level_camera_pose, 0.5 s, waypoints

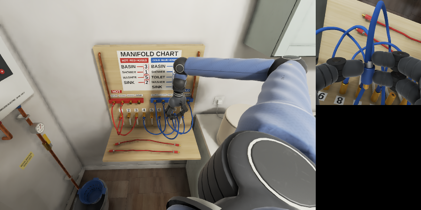R 117 650 731, -1 100 3, -96 0 -28, 10, tips 0 -17 157, 15 14 160, -15 16 160. Base. Head -48 37. Camera 978, 0 60 80, 100 0 0
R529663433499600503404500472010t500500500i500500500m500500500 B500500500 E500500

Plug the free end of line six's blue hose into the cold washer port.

R541659445500600502401500488000t500512494i500490494m500489495
